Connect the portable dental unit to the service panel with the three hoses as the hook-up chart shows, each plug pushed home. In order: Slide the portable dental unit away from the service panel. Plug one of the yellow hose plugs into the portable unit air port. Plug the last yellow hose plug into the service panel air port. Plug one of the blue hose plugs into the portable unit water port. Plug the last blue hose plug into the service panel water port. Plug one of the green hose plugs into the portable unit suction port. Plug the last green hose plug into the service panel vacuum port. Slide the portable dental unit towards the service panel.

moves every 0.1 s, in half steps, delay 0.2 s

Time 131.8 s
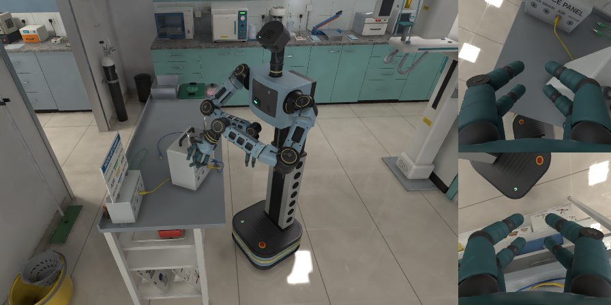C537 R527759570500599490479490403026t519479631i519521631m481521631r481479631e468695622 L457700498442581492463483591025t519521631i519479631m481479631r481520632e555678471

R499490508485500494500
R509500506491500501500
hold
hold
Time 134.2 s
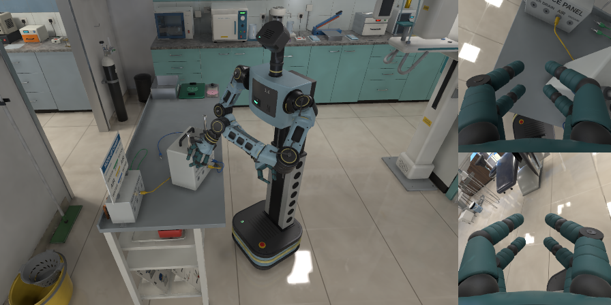C537 R550775544531543415418557499026t519479631i519521631m481521631r481479631e491711640 L457700498442581492463483591025t519521631i519479631m481479631r481520632e555677471

R464546526517532507500
hold
hold
hold
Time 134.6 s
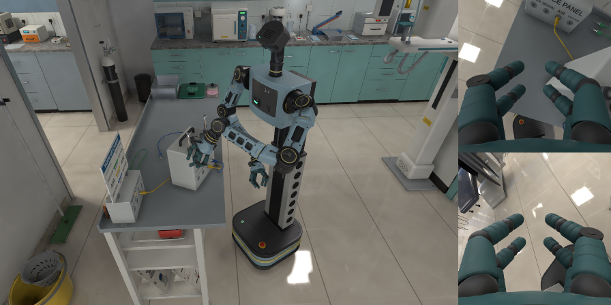C537 R541785549510553416419553524026t519479631i519521631m481521631r481479631e494712641 L457700498442581492463483591025t519521631i519479631m481479631r481520632e555677471

hold
hold
B503498506
B509494520
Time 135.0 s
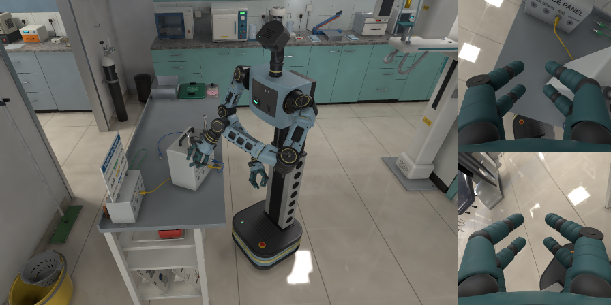C537 R541786549509554416419553525026t519479631i519521631m481521631r481479631e494712641 L457700498442581492463483591025t519521631i519479631m481479631r481520632e555677471

B517488538
B524483552
B527481560
B527482559
